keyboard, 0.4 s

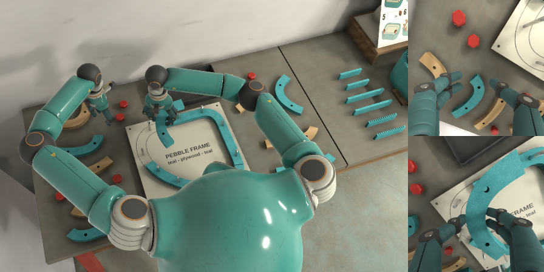R -105 1205 784, 0 100 0, 99 0 -13, 31, tips 0 -24 145, 12 24 146, -12 24 146. L -313 1219 797, 0 100 0, 72 0 -69, 48, tips 0 33 146, 12 -32 147, -12 -32 147. Base. Camera 1325, 3 86 51, 100 -4 0

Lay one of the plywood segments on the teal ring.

R> a62 f5 s25 e3 x15 L> a82 f16 w38 q4
